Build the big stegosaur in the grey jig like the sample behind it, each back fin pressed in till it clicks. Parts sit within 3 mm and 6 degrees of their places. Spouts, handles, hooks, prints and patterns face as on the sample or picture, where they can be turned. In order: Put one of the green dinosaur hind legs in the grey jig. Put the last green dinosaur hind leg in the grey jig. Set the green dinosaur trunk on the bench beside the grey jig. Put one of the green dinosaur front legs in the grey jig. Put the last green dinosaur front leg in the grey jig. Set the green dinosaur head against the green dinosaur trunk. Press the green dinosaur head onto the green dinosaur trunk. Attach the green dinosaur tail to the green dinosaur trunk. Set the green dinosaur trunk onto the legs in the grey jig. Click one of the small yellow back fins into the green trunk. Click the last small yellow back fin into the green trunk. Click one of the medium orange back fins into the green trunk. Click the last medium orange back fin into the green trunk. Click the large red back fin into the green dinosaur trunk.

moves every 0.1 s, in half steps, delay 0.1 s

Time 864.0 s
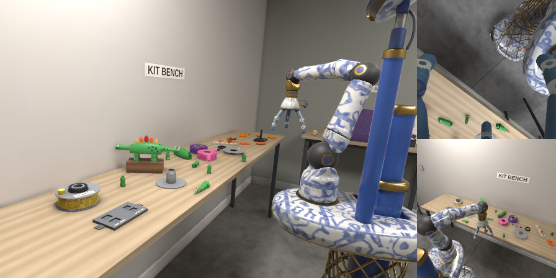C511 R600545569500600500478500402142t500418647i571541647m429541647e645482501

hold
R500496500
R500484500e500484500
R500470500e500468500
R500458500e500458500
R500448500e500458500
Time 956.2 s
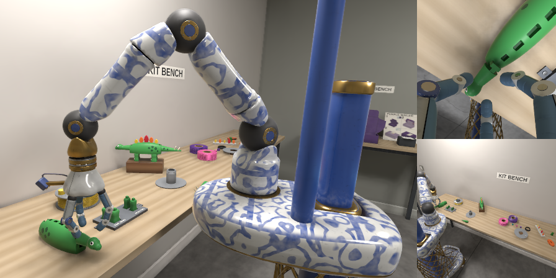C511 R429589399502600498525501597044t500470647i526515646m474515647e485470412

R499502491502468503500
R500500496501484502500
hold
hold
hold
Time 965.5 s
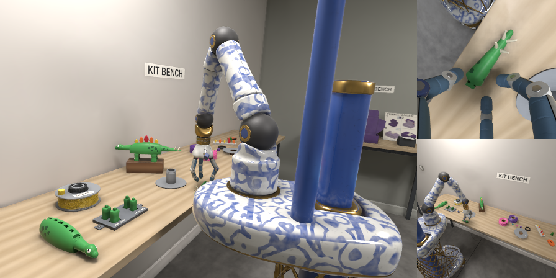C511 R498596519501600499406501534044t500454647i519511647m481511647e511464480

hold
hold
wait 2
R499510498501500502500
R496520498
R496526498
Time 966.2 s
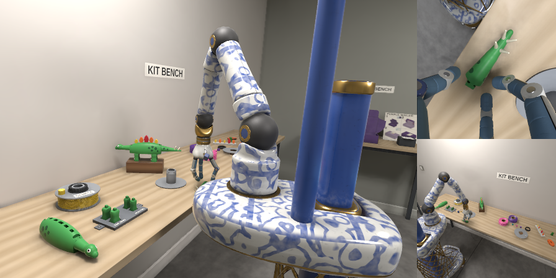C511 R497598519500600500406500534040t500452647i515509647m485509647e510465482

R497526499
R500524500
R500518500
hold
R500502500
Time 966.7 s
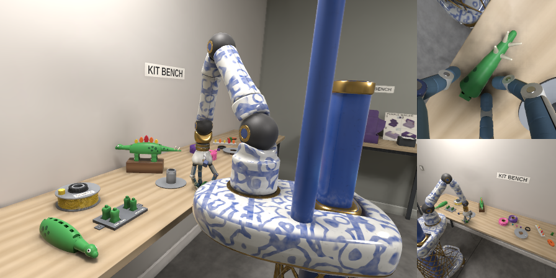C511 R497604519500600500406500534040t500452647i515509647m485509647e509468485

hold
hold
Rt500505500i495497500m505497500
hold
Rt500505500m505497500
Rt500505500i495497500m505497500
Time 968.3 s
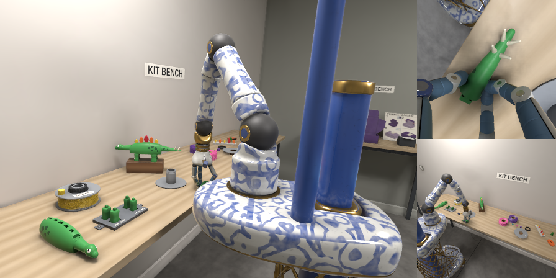C511 R497604519500600500406500534015t500463645i504502645m497503645e509468485

hold
hold
R500478500
R498454497502502499500
R489430488502506499500
R473416477500512500500
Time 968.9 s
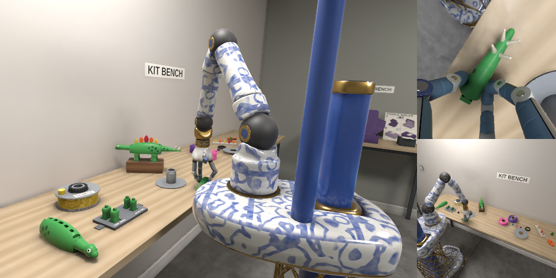C511 R496595518500600501407500536015t500463645i504502645m497503645e510463478

R450422457498522501500
R430442439498532501500
R412466424498540501500
R405486416498544501500
R401494412499544503500
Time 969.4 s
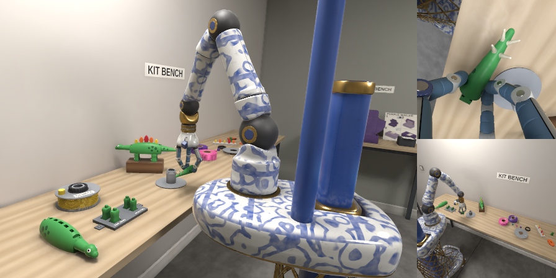C511 R479582503500600500419499559015t500463645i504502645m497503645e509456463

R401496412499546503500
R401496412498546501500
R399496413497546502500
R398498411498546504500
R399498413499546503500
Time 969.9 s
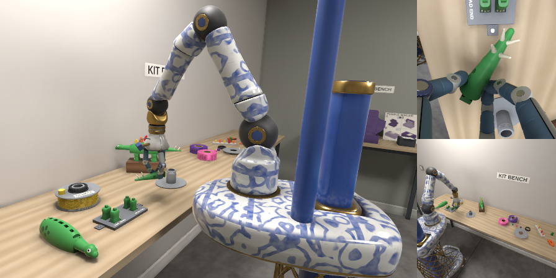C511 R453581480499600500451500587015t500463645i505502645m497503645e498457449

R399496413499546503500
R399496413498546504500t500534486i465479462m534479463
R399496413498546504500
R399496413497546502500
R399496413497546502500
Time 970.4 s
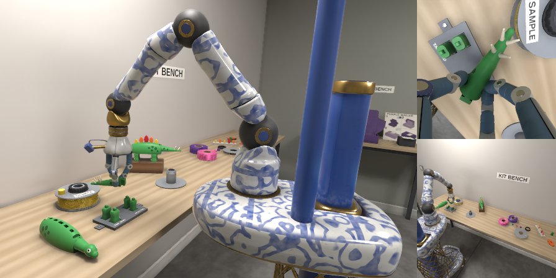C511 R423580454498600500495500600015t500463646i505502645m498503645e484466433

R399498413498546504500
R400498415498546504500
R404500417498544504500
R413506425498540504500
R426516436498534504500
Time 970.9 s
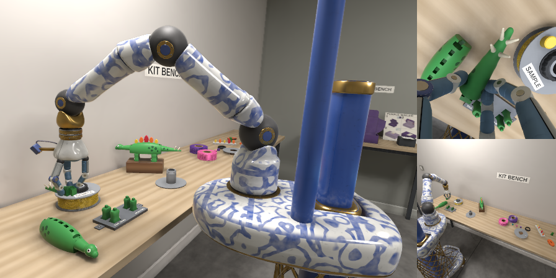C511 R399579433497600499532502595015t500463646i505502645m498503645e474478422

R449528460498524501500i464481462
R473538481498512501500
R489542497
R497538502499502503500
R499522503
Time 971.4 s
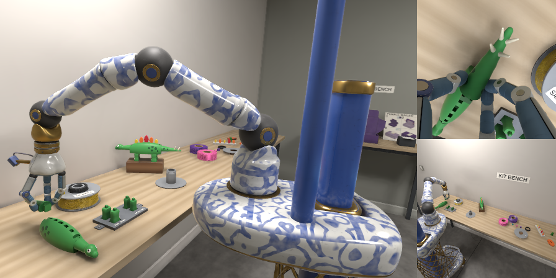C511 R390588425496600499545503589015t500463646i505502645m498503644e466491417

hold
hold
R501500502
hold
R500504504501502502500
R500506507499504503500i464480462
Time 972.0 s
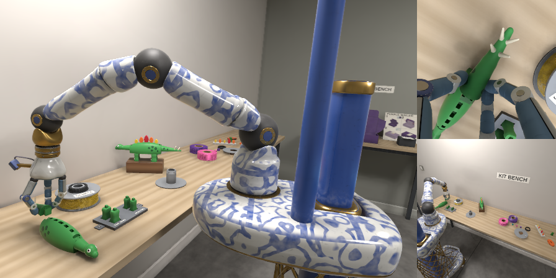C511 R390590425495600499546503589015t500463646i505502645m498503644e465492417

hold
hold
hold
R500502500
R498506501500502500500
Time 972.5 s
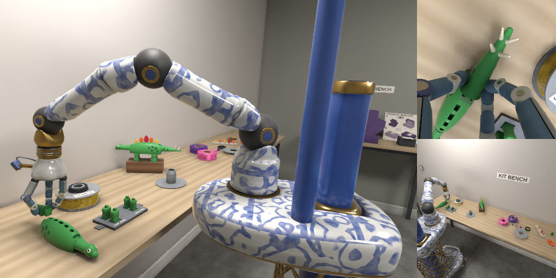C511 R390591426494600499547504588015t500463646i506502646m498503644e465492417

R498510501501502502500
R500510500502500503500
R502510499502500503500
R502508499503500505500
R500508500503500505500
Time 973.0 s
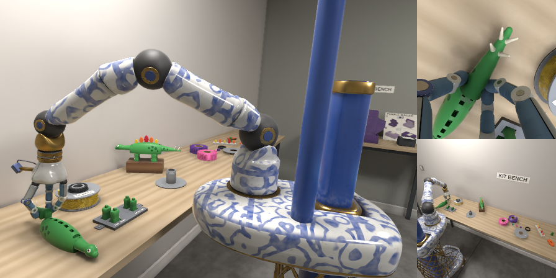C511 R389594426492600500548504588015t500463646i506502646m498503644e465492416

R501508502502500503500
R501512502502500503500
R500512500m532479464
R500512500
R500514500
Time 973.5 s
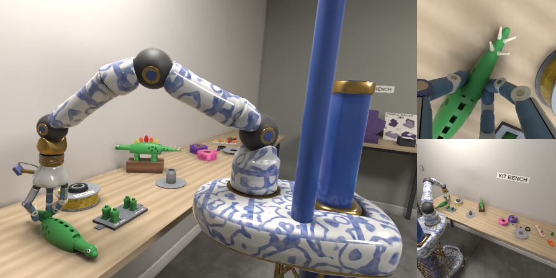C511 R389596426489599501548504588015t500463646i506502646m498503644e465493415

R500514500
R500514500
R500514500
R500514500
R500514500
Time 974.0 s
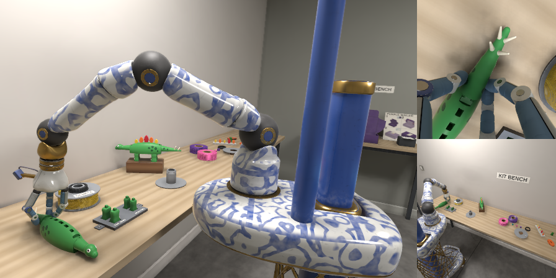C511 R389599426489599501548504588015t500463646i507502646m499503644e465494415

R500514500
R500514500
R500514500
R500512500
R500500500
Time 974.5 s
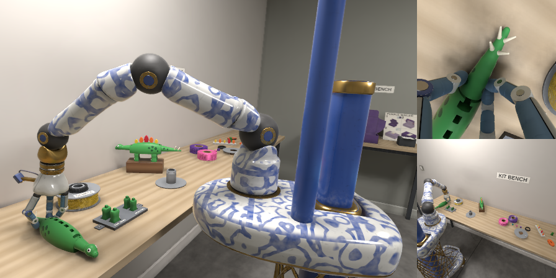C511 R389601426489599501548504588015t500463646i507502646m499503644e464495415

hold
hold
hold
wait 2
Rt500518494i472486476m522485480
Rt500485500i505506500m490504503
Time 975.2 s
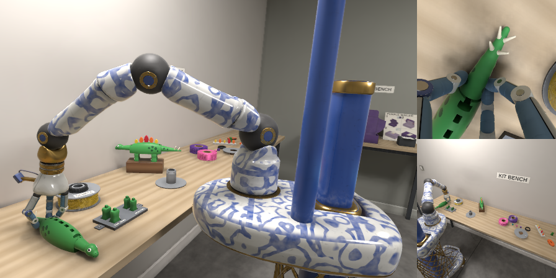C511 R389601426489599501548504588015t500463646i506502646m499503644e464495415

Rt500478499i508507500m489504503
Rt500475498i508508500
Rt500491499
Rt500506501i503502501
Rt500513502
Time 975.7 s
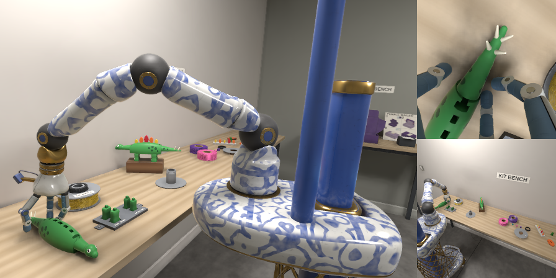C511 R389601426489599501548504588042t500443645i514509646m489507647e464495415

hold
Rt500505501
hold
hold
R501480502t500510500i517510500m480512500
R503460501t500505500i522512500m475514500
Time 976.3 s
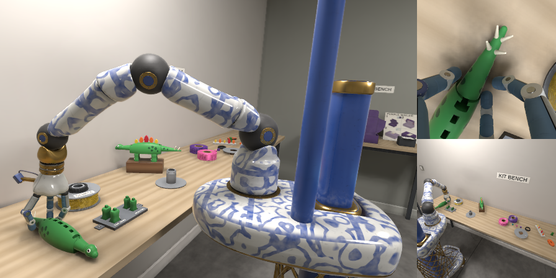C511 R389601426489599501548504588036t500453647i515509647m488507647e464494415

R503440498502498499500t500497500i525514500m472516500
R505430493502490499500t500487500i521512500m477513499
R513442483502474496500
R522462474503456494500
R528476465505442493500
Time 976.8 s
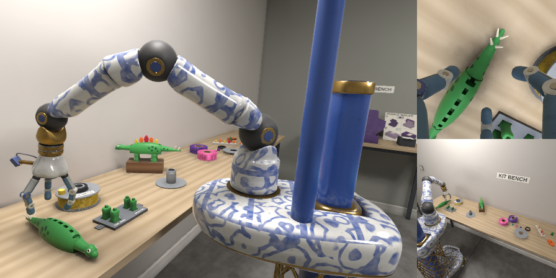C511 R392586424490600502535502594088t500447647i545526647m455526647e470486415

R533480460504434491500
R534480459502432492500
R533482458501432490500
R533488460501436490500
R527496466500444493500
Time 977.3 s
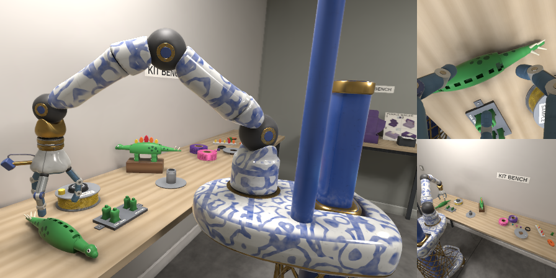C511 R400581414496600501481499598092t500446647i546527647m453527646e474480415

R519514477500462496500
R512534489498480497500
R504542495499492498500
R500536500
R500520500
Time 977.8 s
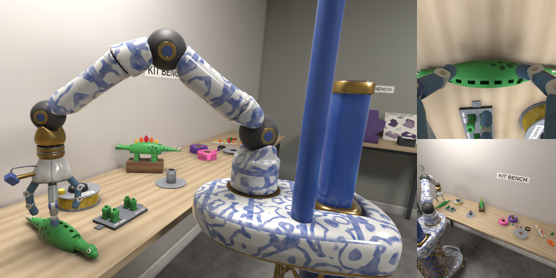C511 R404586409500600500452500588092t500446647i546527647m453527646e473481415

R500506500
hold
hold
R499518498
R498538497500498500500
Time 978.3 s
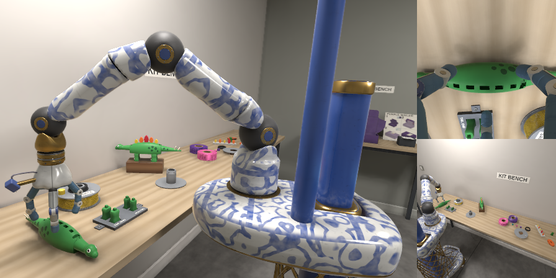C511 R404589408500600500452500588092t500446647i546527647m453527646e472482414

R498550497
R499552498
R503544501
R501530502
R500514500
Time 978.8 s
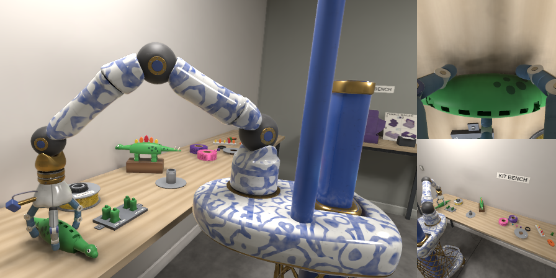C511 R404602408500600500451500587092t500446647i546527647m453527646e468490413

hold
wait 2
Rt500511500i490494500m514492500
hold
hold
Rm509494500
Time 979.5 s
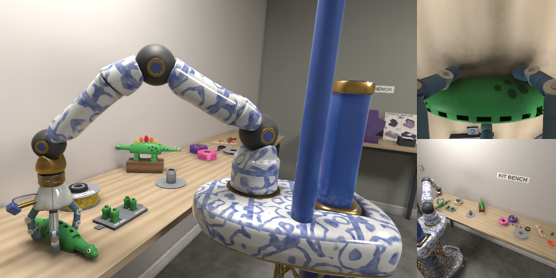C511 R404603408500600500451500587074t500454647i539522647m463522647e467490413

Rt500504500i493497499m512493499
Rt500506499i490496498m516491498
Rt500509498i487495497m517490496
Rt500510498i485496496m518489495
Rt500511498i482497496m518489495
Rt500512498i481498496
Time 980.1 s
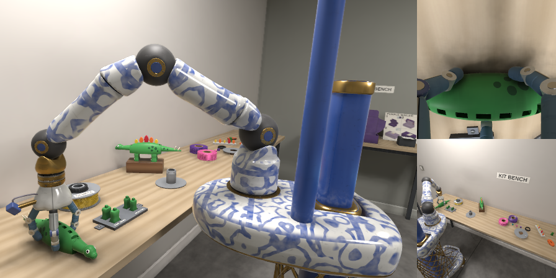C511 R404603408500600500451500587070t500456647i538520646m464520648e467490413

hold
hold
hold
hold
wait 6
R500482500
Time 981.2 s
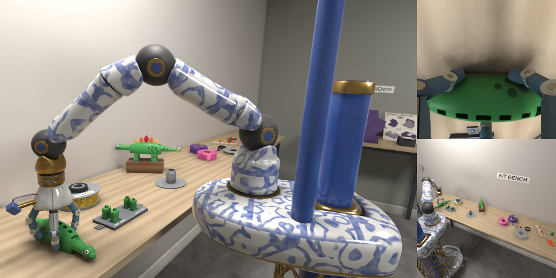C511 R404602408500600500451500587069t500457647i536522646m463521648e467490413

R501460502
R502432503500496500500
R507412508500488500500
R514416517500478500500
R523432528500466500500
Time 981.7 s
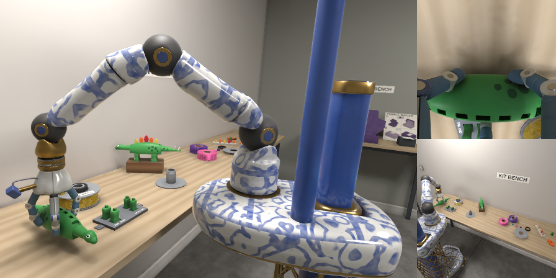C511 R405588409499600500446500584069t500457647i536522646m462521648e474480416

R532456539500452500500
R540476549500440500500
R544486553502434499500
R545488555502434499500
R545488555502434499500
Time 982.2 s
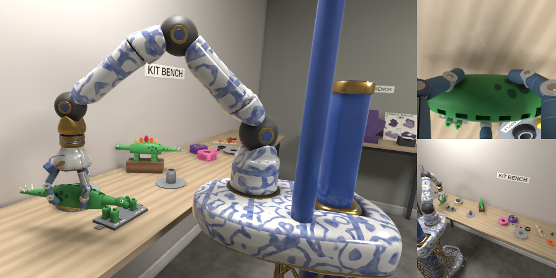C511 R413579419499600500415499553069t500457647i535522646m462521648e480470424

R545488555503432501500
R545488555503430501500
R544488553502432499500
R544488553502432499500
R544490553502432499500
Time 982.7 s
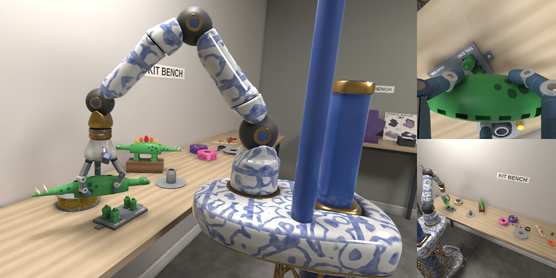C511 R427577435497600501401497486069t500457647i535522646m462520648e491461438

R541498548502440499500
R535510540502450499500
R522526526502468499500
R511538512500484500500
R504540502
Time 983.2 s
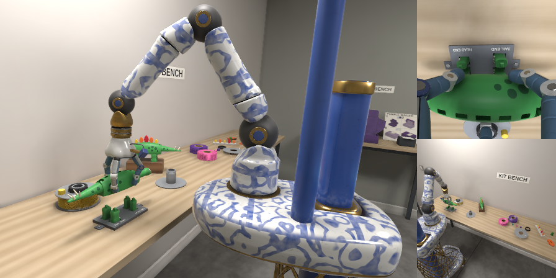C511 R435580446497600501417498445069t500457647i535522646m462520648e493460444

R501534502
R500518500
hold
hold
hold
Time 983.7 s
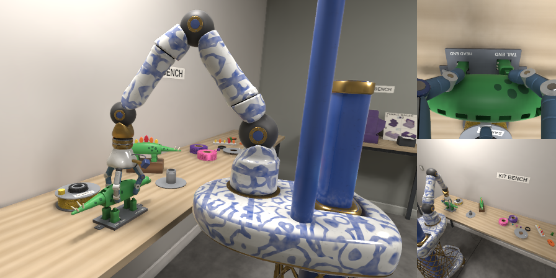C511 R435586446497600500417498444069t500457647i535522646m462520648e490462445

hold
R500500500503500501500
R503504501504498502500
R503508501
R500508500501500502500
R500508500501500502500
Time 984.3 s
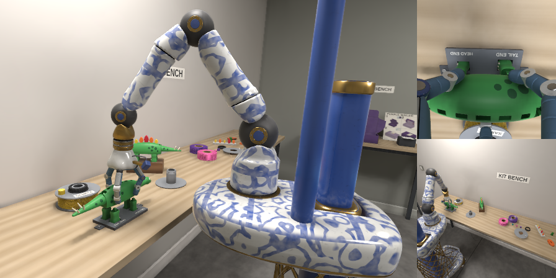C511 R436587446496600502418498443069t500457647i535522646m462520648e489462444

R502508499
R503510501
R501510502
R500508500
R500508500
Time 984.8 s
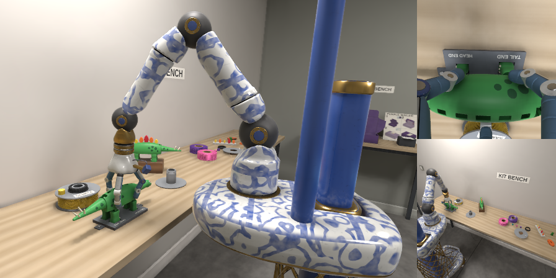C511 R436590446495600502418497443069t500457647i535522646m462520648e488463444

R500510500
R500510500
R499508498
R501506497
hold
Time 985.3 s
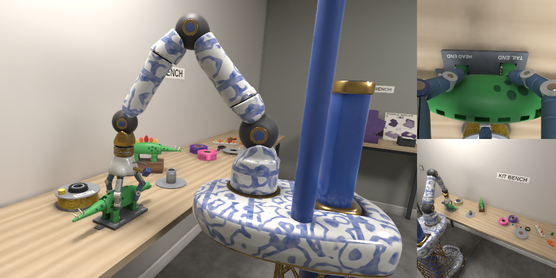C511 R435592446495600502418497443069t500457647i534522646m461520648e486464444

R500498500
hold
hold
hold
hold
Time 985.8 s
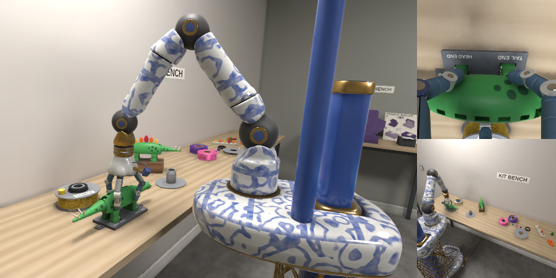C511 R435592446495600502418497443069t500457647i534522646m461520648e486464444

hold
R501500497500498500500
hold
R501500497500498500500
R500500496
hold
R501500497
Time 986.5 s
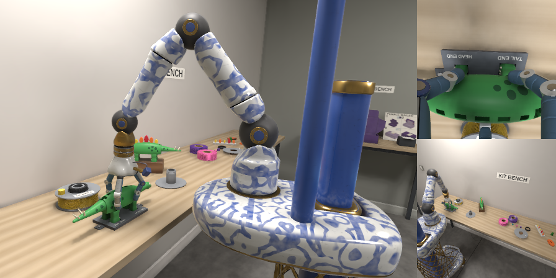C511 R436592446495600502419497442069t500457647i534522646m461519648e486464444

hold
hold
Rt500488500i509505500m497502500
Rt500478499i516509500m489506500
Rt500471497i517510499m486509499
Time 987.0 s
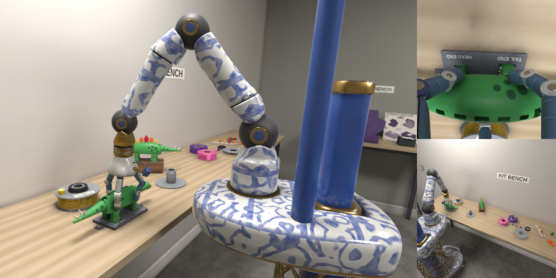C511 R436592445495600502419498442081t500448647i539525646m458521648e486464444

R500502500t500485498i512507499m488508499
Rt500503500i500499500m499502499
Rt500513502i495496501m506499500
Ri494495501m507498499
Rt500507501m505499500
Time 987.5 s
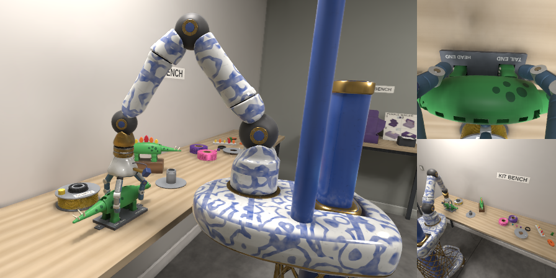C511 R436592445495600502419497442096t500441646i547528646m452526647e486464444

hold
Ri499499500m501500500
hold
hold
R500478500t500501500i498498501m502499500
R500456500t500506500i493495501m507496500
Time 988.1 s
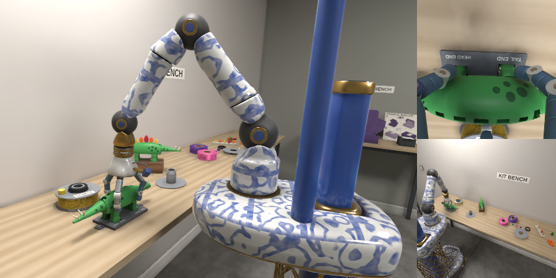C511 R436591445495600502419497442088t500446647i544526646m456525647e487464444

R500438500t500512500i490494500m510494500
R505432504500502500500t500512500i490494500m510494500
R522440522499514498500t500512500i489494500m511494500
R541452543497530499500t500512500i489494500m511494500
R563464565497546499500t500512500i489494500m511494500
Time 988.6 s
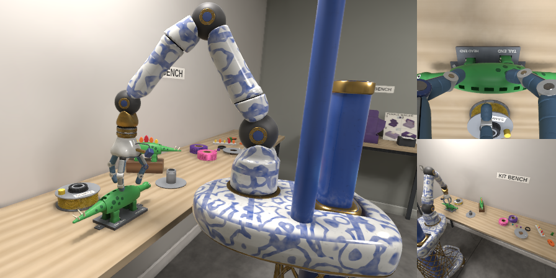C511 R440575450495600502413497451056t500462647i530517647m470517647e500456444

R579474581497556499500t500513500i489493500m511493500
R585480592497562499500t500513500i489493500m511493500
R583482600496566498500t500513500i490494500m510494500
R575484609498568497500t500506499i494497499m506497499
R564486615498568497500t500506499i496498499m504498499
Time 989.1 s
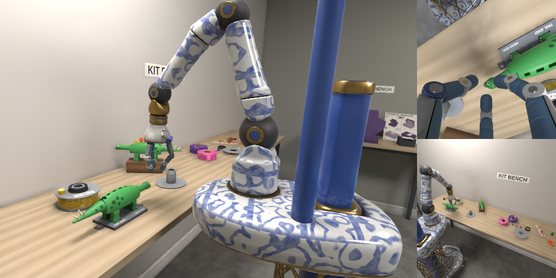C511 R460570472496600501400496500023t500480647i517509647m483509647e513451446

R551486621499568498500t500503499i495497498m505497498
R541486627499568498500t500509497i489494495m511493495
R527486630501568497500t500500501i499500500m501500500
R514486633501566497500t500505498i493496497m507496497
R501486633501562497500t500497502i505503503m495503503
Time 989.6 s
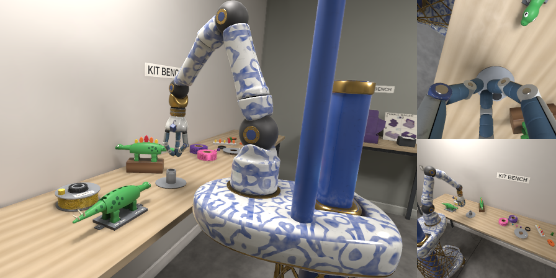C511 R471566508498600500423498564008t500486646i509506645m490505645e512453457

R494488633499558498500
R484488632502556499500
R474488631502556499500i503502501m497502501
R468490629502554499500
R466492628502552499500
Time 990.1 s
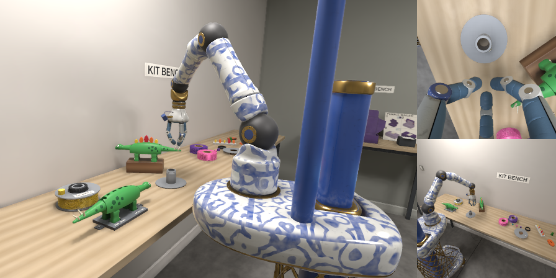C511 R467562543500600499466501594015t500484647i513508647m487508647e498467476

R465492619503548501500
R467492607503542501500
R474494579503530501500
R482498549503520501500
R491498524
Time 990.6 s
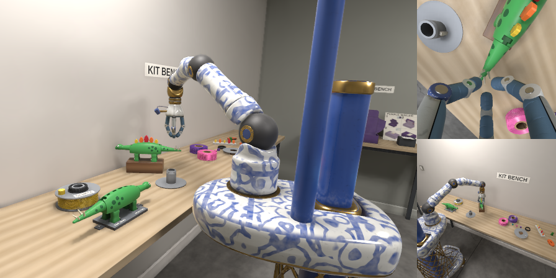C511 R461560567501600500499500600016t500484647i514508647m486508647e492488494

R495498507501502502500
hold
R499500498
hold
hold
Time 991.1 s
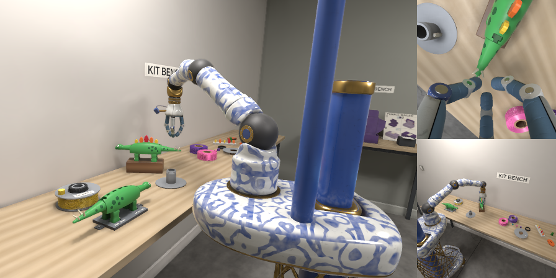C511 R460560568500600500500500600016t500484647i514508647m486508647e492489494

hold
B500498500
B499495500
R501500502 B499491500
B499488500
B498485500
